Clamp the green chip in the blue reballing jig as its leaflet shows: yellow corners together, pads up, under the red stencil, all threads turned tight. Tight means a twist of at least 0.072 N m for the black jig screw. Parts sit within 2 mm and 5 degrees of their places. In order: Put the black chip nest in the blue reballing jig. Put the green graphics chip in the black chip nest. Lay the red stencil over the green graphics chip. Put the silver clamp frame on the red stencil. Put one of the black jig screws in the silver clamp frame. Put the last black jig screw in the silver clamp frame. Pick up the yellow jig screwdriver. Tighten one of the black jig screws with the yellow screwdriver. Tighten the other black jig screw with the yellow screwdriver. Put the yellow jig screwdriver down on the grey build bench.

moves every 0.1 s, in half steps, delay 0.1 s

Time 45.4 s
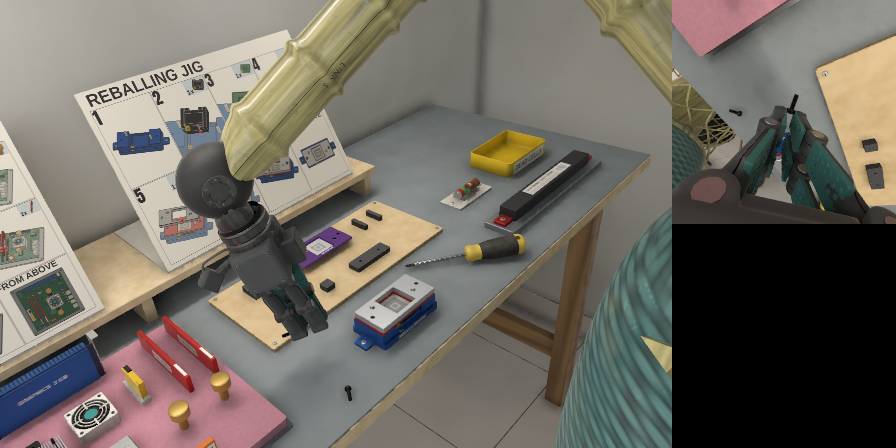C532 R479624393535593502493500600007e553503426

R521488515504466483500
R523488512505466485500
R523490512506464484500
R523492512509464485500e490488476
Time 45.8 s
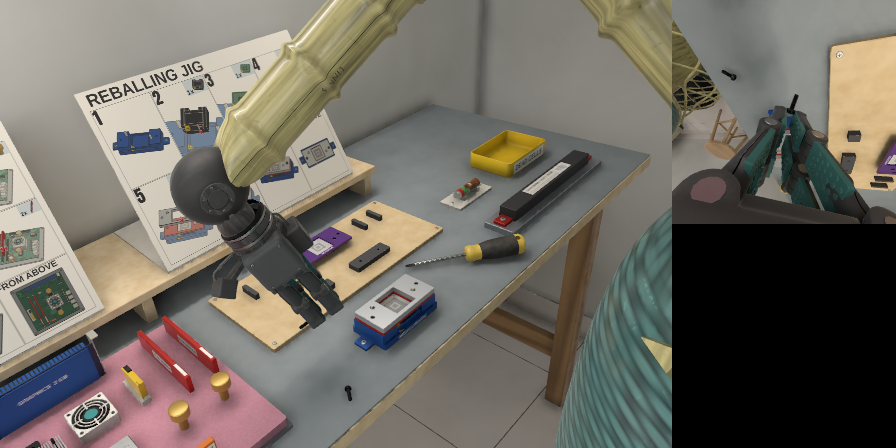C532 R484621396544588515467500595007e551503424

R520492511509466485500e492484475
R522492510510466487500e493486479
R523494512510466487500e495486478
R522496510510466487500
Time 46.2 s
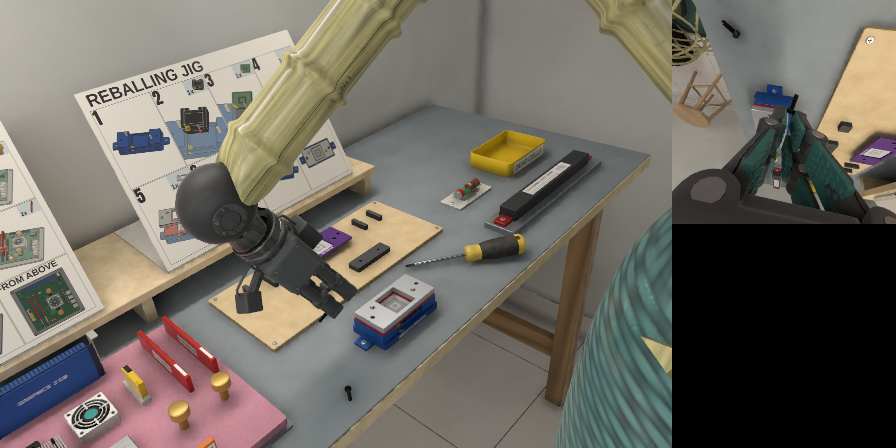C532 R489619399547582533443500582007e550500420

R521496508511466489500
R524496510511466491500
R524496510513466490500
R523498508513466490500
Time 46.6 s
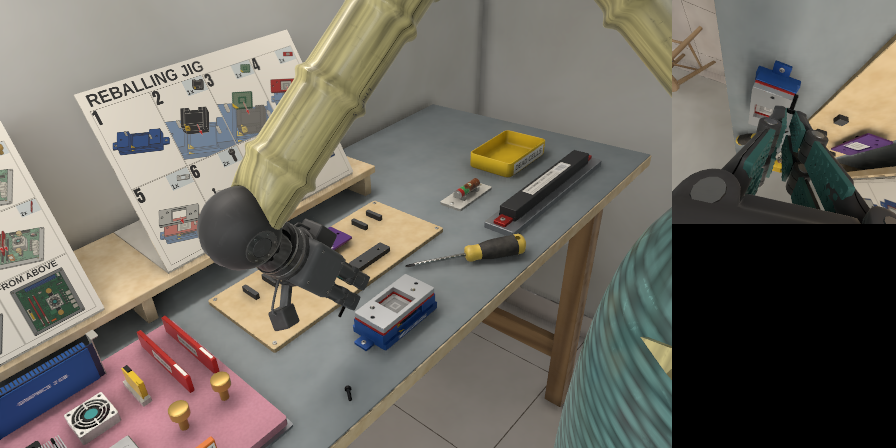C532 R494618401543575551424500565007e550497415

R522500506514466492500
R524504505515464494500
R522508506515464494500
R517510504513468495500
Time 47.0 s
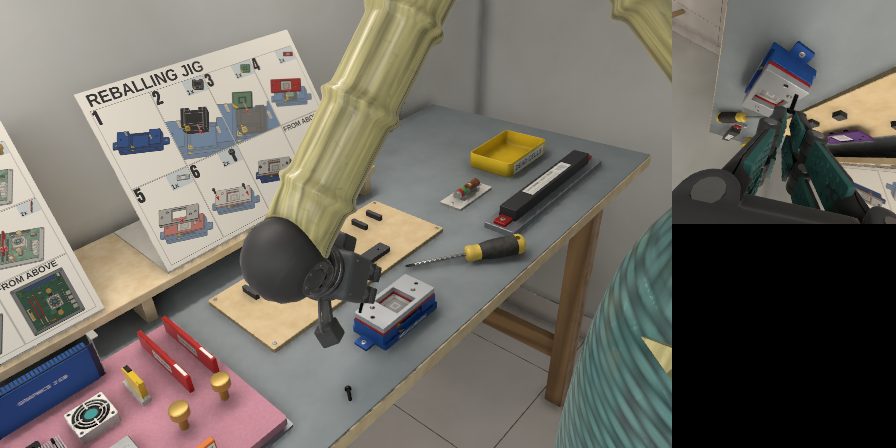C532 R499619403531565569409500542007e549493410

R509508501507482497500
hold
R500500500
hold
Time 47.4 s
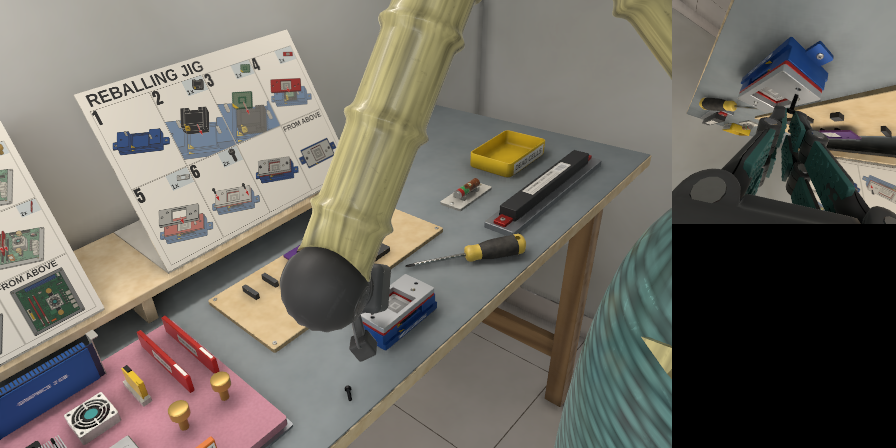C532 R501620404522560577404500527007e548492406

hold
R499504498
R499508498
R499508503
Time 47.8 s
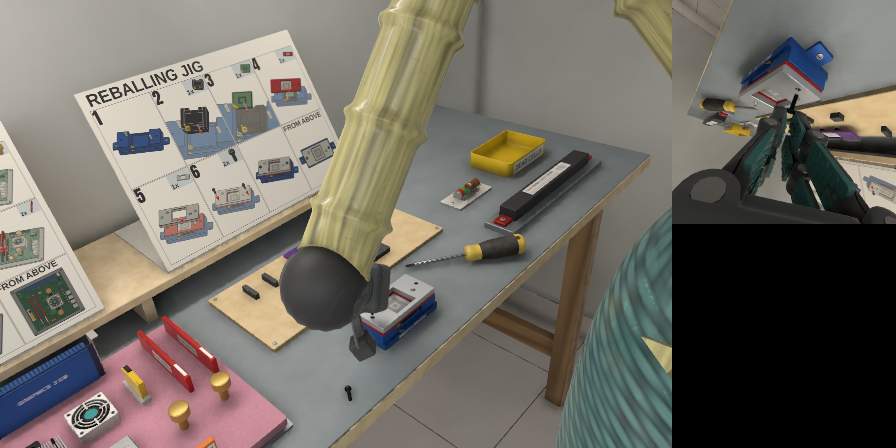C532 R501621404522560577404500528007e548492406

R500508504
hold
R501502502
R499502498
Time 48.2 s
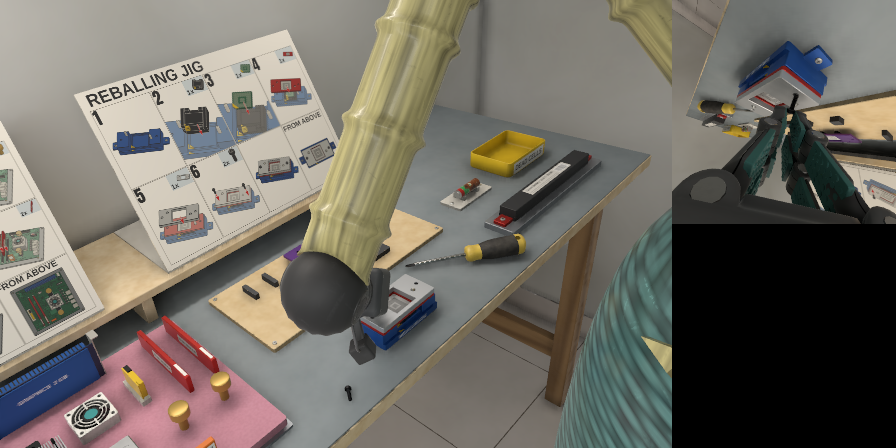C532 R501622404522560577404500528007e547493407

R500504496
R499502492
R495498489
R496498484
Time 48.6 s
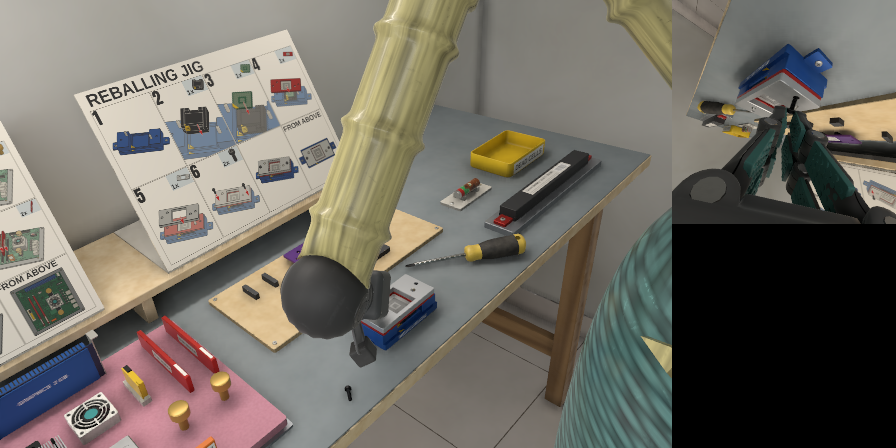C532 R501623404522560577404500528007e546493406

R495500483
hold
R499502498
R500506500
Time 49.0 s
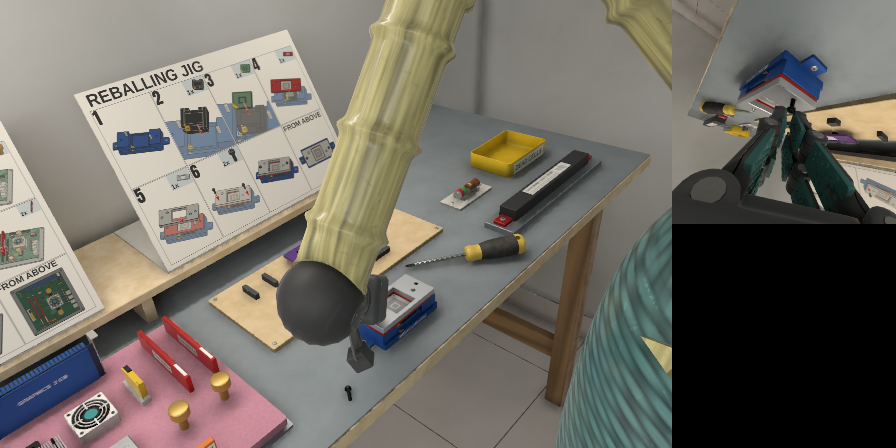C532 R500622402523560577404500528007e545493405

R500510500
hold
hold
hold
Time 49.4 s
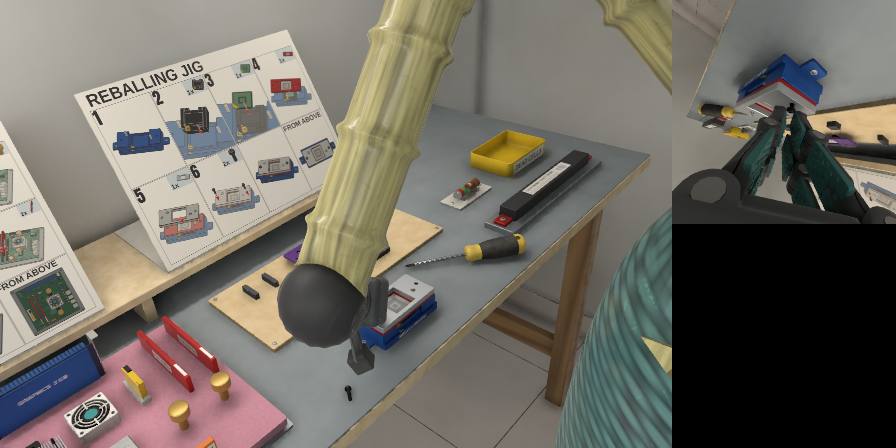C532 R500624402522560577404500528008e544494405

R499500498500500500510
R499500498500500500508
hold
hold
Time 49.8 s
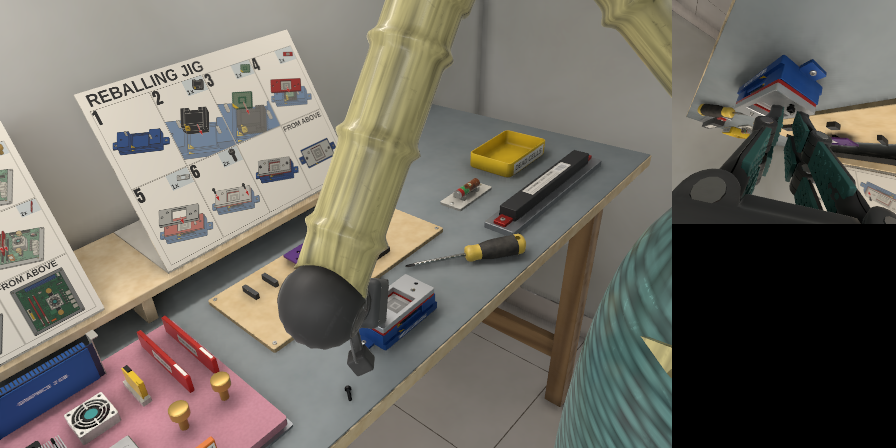C532 R500624402522560577404500528016e544494405

R500496500498498501500
R498482496494496502500
R497468493490496502500
R492470482480490504500
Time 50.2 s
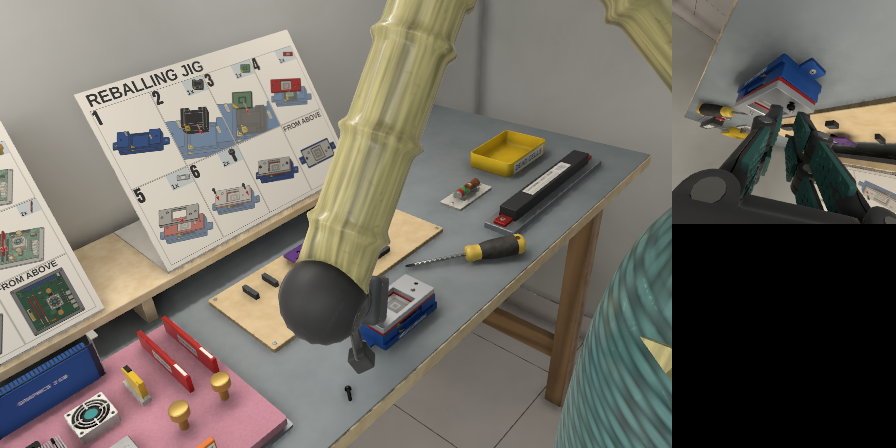C532 R500622402521562576404500526015e546493406

R486482471473486507503
R483494466468484507500
R482500464466484506500
R481504465465484504500
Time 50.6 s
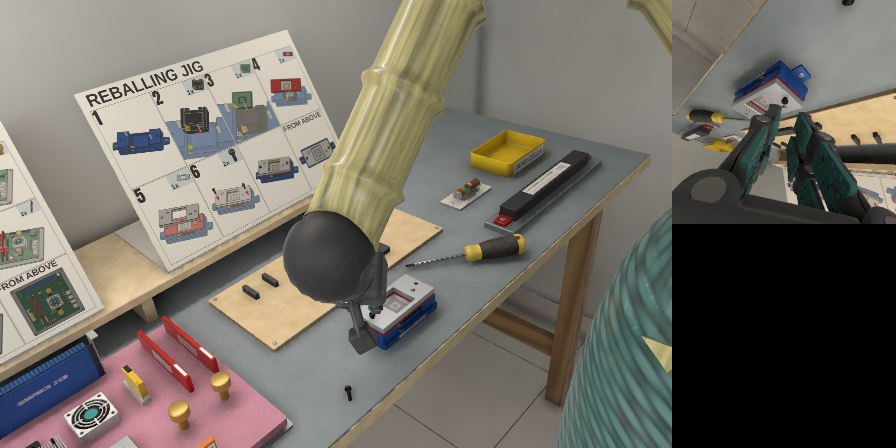C532 R497618396511576565401500517018e558492415

R481508467467482503504
R483514466467482503500
R483516466466484501500
R483522470465484500500
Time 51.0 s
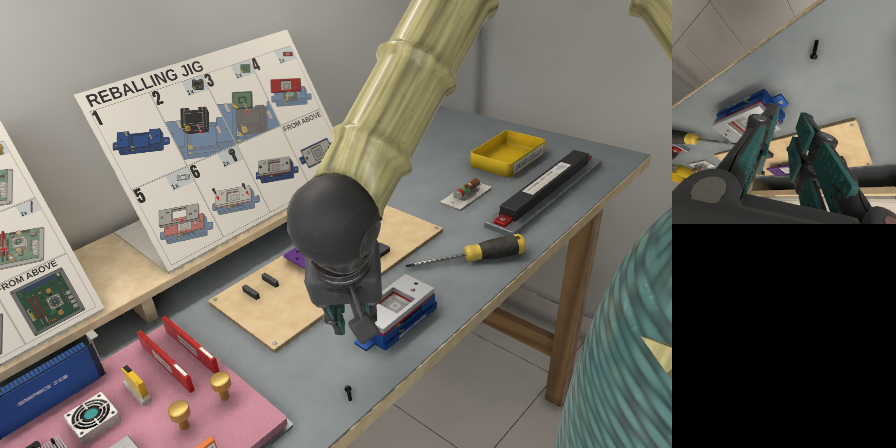C532 R493620388502590544400500504022e565498429

R485528474465484500500
R490536482464484498500
R493536490466484497500
R496524495480490500500
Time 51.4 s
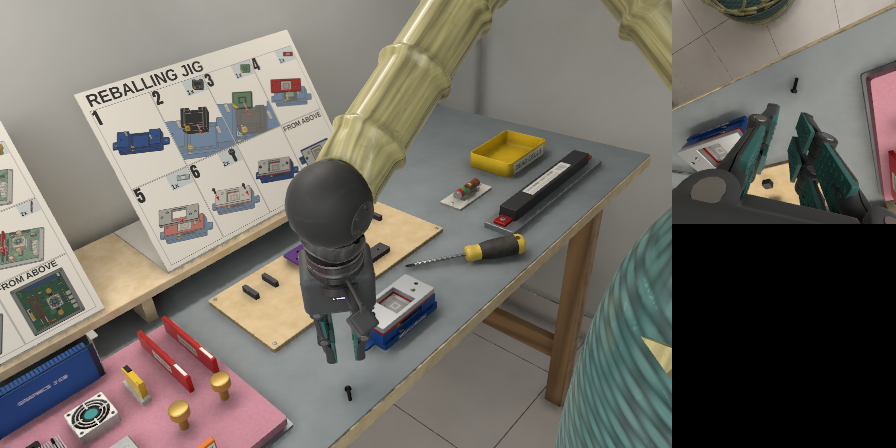C532 R490625382499598519400500492022e569511443

R499510498494496501500
hold
hold
R499522498500498500495
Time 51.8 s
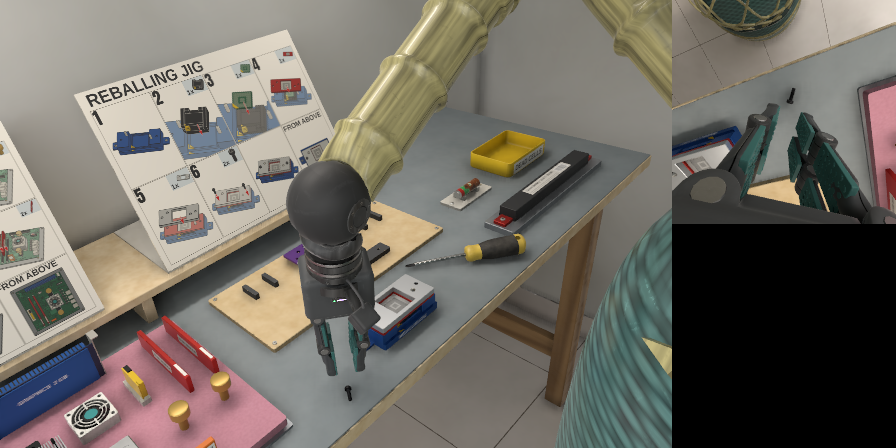C532 R490629382498599511401500487022e570518449

R499540494499496498500
R498538494
R499524498
R502514499
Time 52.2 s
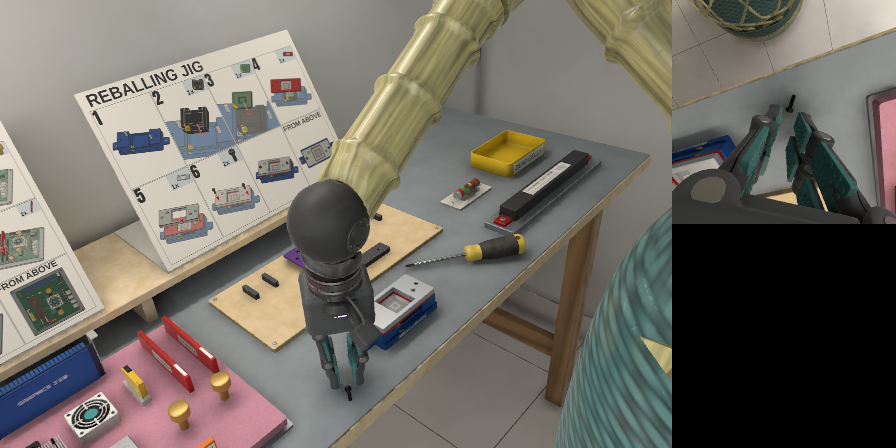C532 R490635381499599510401501485017e567521449

hold
R500502500
R500500500500500500496
hold
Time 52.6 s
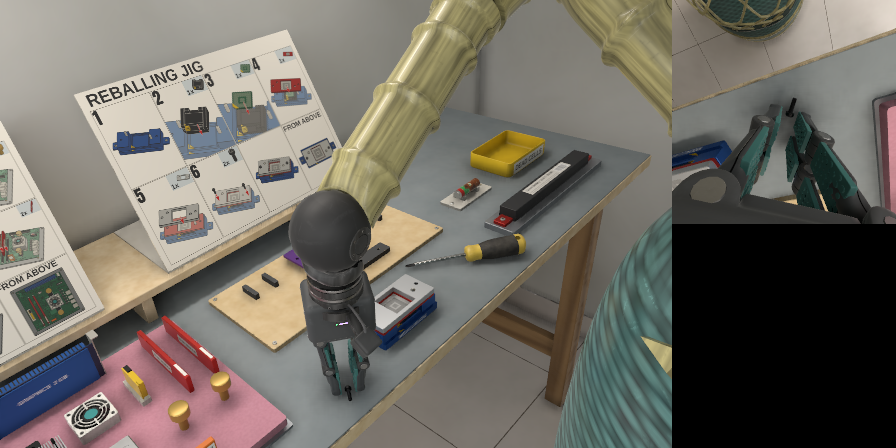C532 R490637381499599510401500485017e566521449

hold
hold
R500500500500500500487
hold
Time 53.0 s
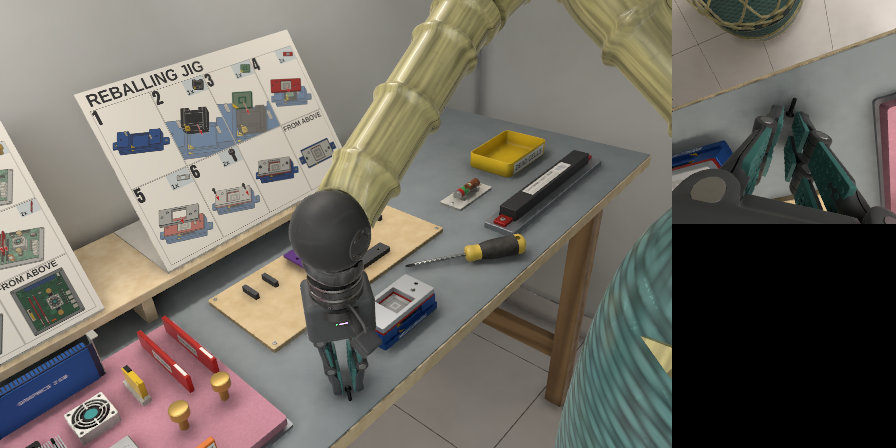C532 R490637381499599510401500485013e566521449

hold
hold
R500496500501502502500
R503478503505506502500
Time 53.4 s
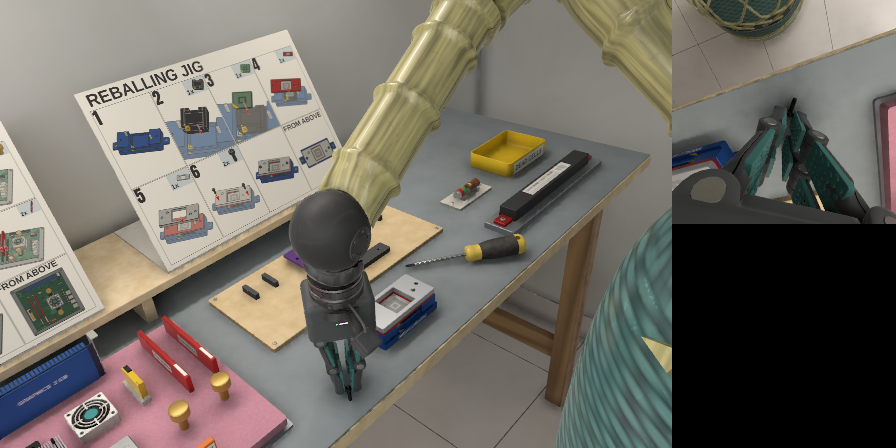C532 R490637381499599510401500485008e566522449

R509458507512510502500
R519450520520516500500
R529452538526520500500
R536460548530522500500
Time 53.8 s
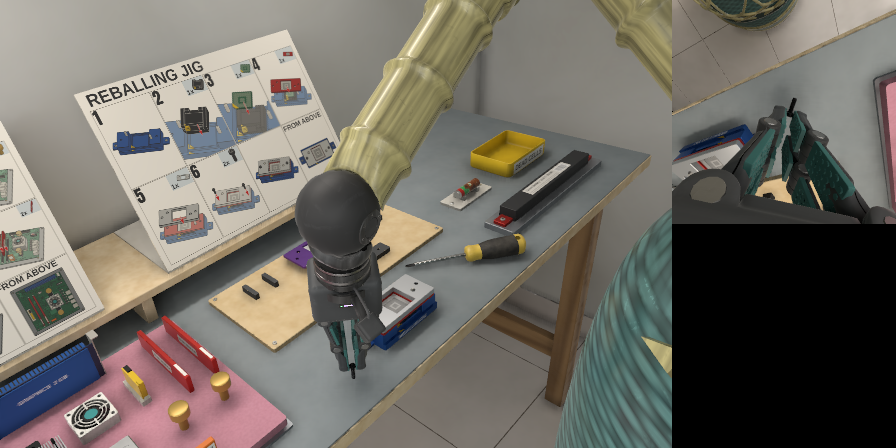C532 R493628385499598521400500495008e569513445

R539468551530524498500
R539474551529524496500
R540480553531524496500
R540482553531524496500
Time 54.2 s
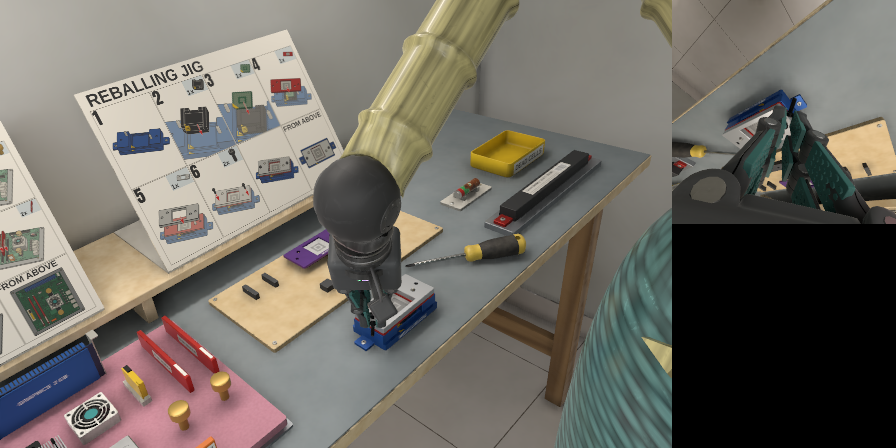C532 R502621396505591542401500513008e574501436

R537484552530524494500
R537488552528526490500
R538492553530526489500
R536494554530524489500
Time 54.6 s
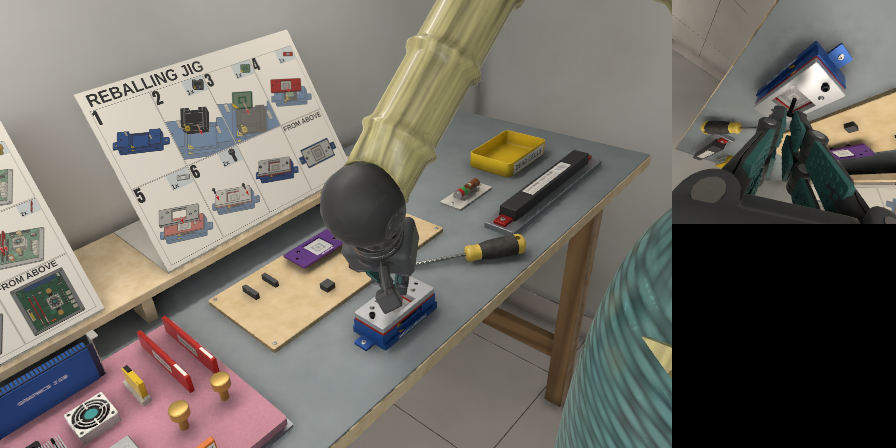C532 R510618408519579558405500532008e574493428

R535498551528524488500
R531506548525524487500
R526514541523520488500
R516510523516512491500
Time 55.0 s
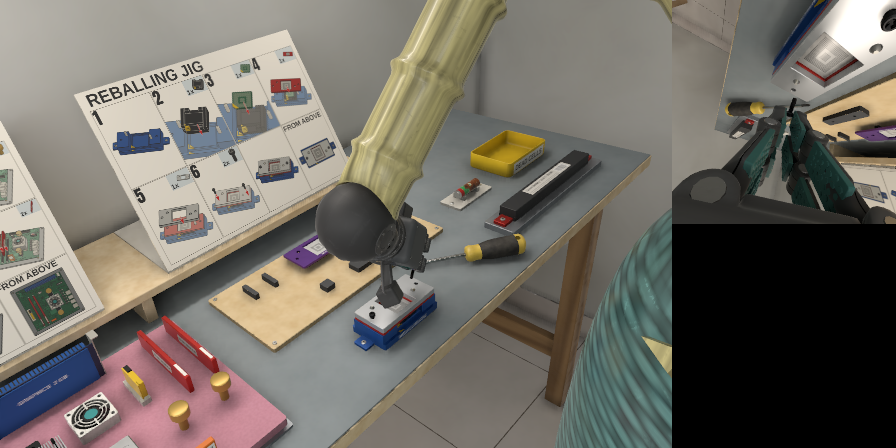C532 R518618419537564567412500548008e567491421

hold
R500500500
hold
hold
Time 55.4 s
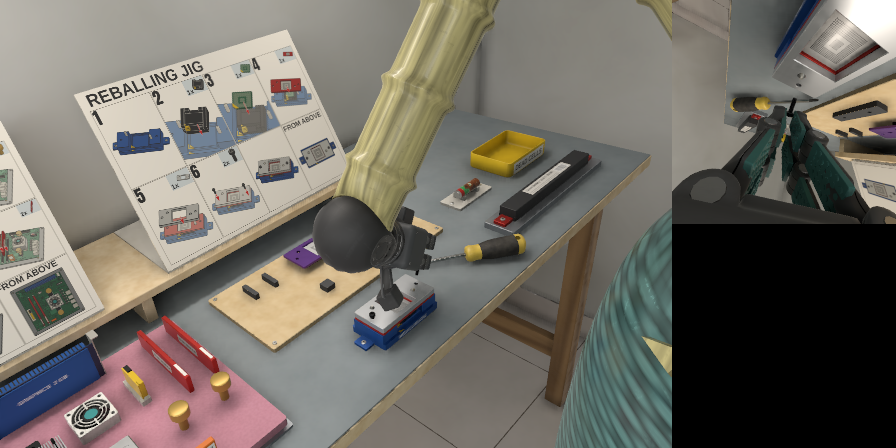C532 R519619421541560569414500551008e563492419

hold
R498512496
R496524495
R497520497
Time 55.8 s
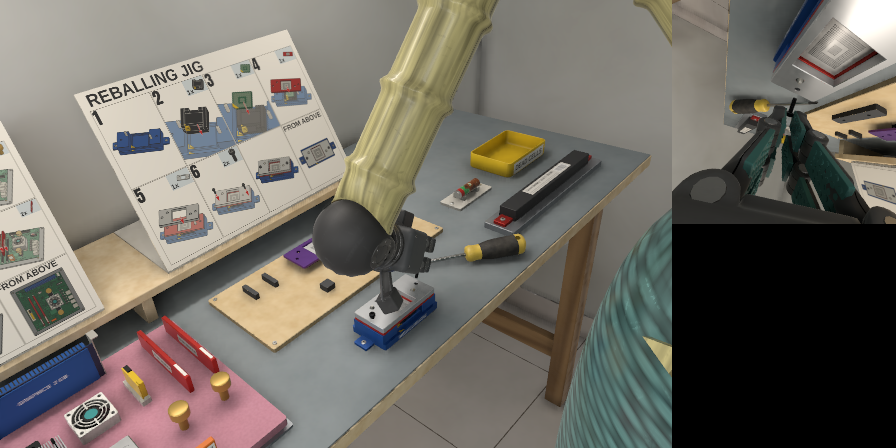C532 R519621420541560569414500551008e562492419

R501510502
R503504503
R503502501498500501500
R500504500
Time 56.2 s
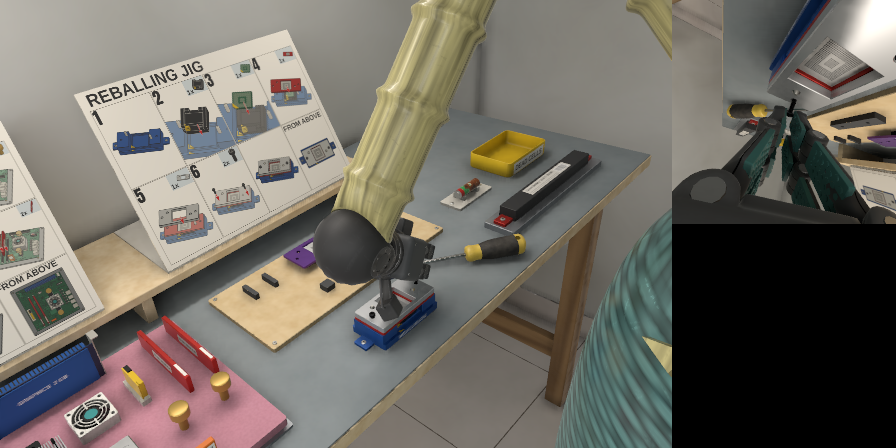C532 R519623421540560569414500551008e559494420

R499504498
R497502493
R495500489
R492500486
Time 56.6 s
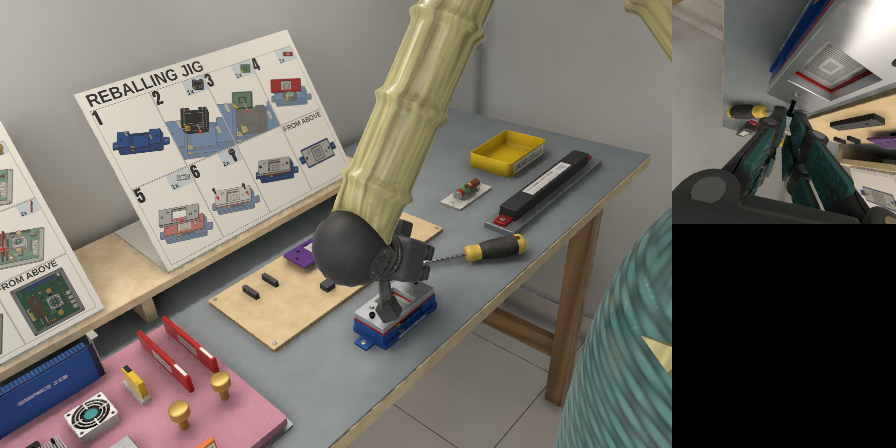C532 R519623420541560569414500551008e559494420

R490500487
R495500493
R499504498
R500506500
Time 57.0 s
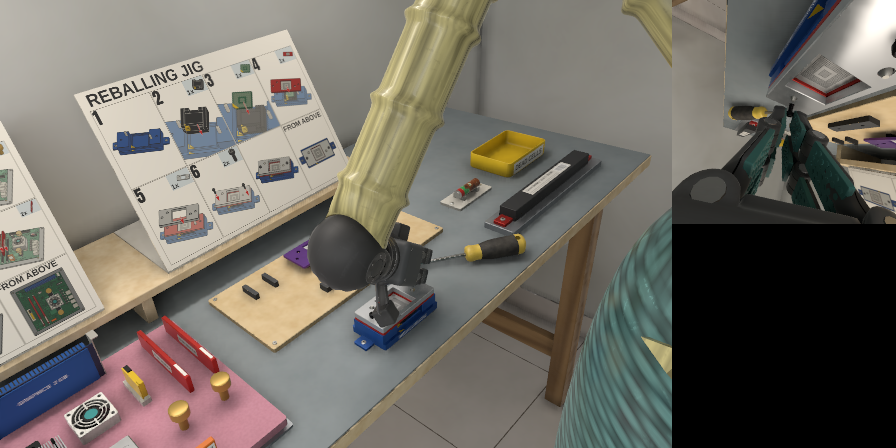C532 R518624418541560569414500551008e557494419

R498508501
hold
hold
R500502500500500500510
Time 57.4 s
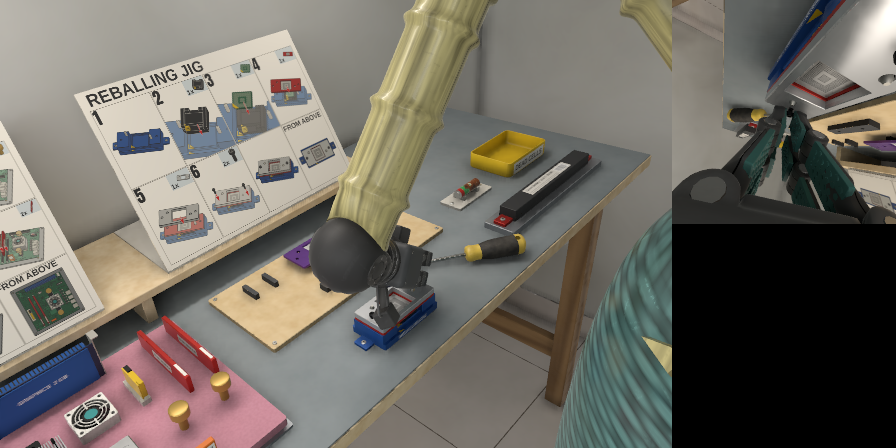C532 R518625418541560569414500551008e557495419

R500502500500500500507
hold
hold
R500500500
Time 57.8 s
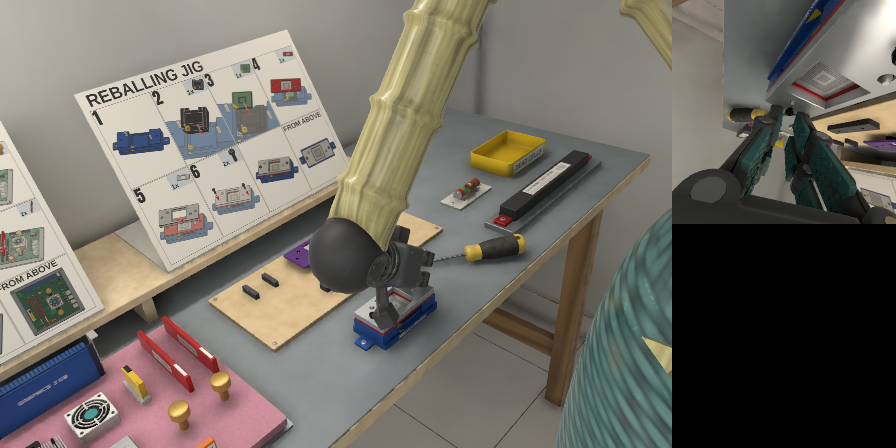C532 R518625418541560569414500551015e557495419

R501486502496502502500
R504472505492506506500
R516472513483512512500
R526482519476518515505
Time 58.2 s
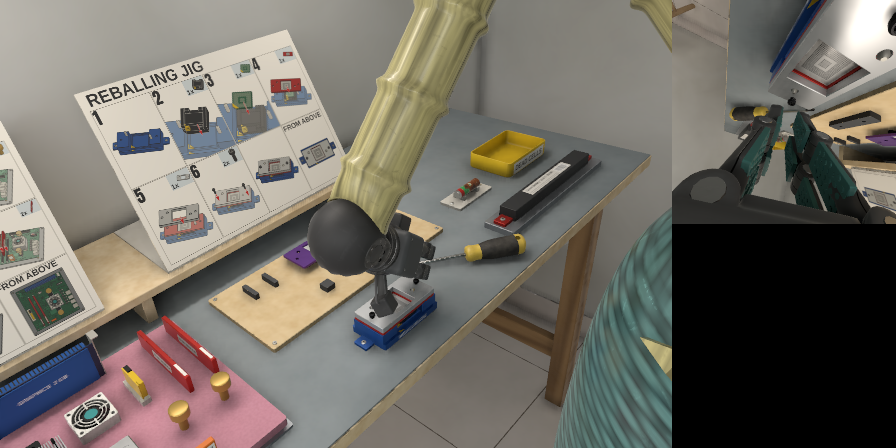C532 R518621419541565564416500554015e562493421

R527490523475522517500
R527492523476522519513
R529494522476522521500
R530494524476522521508
